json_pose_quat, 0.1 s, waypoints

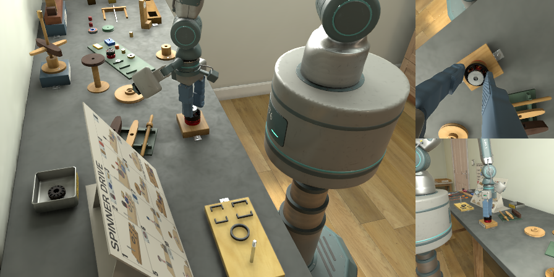R 391 -91 67, -1 0 -100, 69 72 -1, 38. Base. Camera 501 797 704, -14 -76 -64, -99 17 2
{"arm": {"position": [0.391, -0.091, 0.067], "rotation": [0.003, -0.371, -0.928, 0.002], "gripper": 0.038}, "base": [0.000, 0.000, 0.000]}

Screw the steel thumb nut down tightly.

{"arm": {"position": [0.376, -0.087, 0.067], "rotation": [0.003, 0.101, -0.995, -0.001]}, "base": [0.001, 0.000, 0.000]}
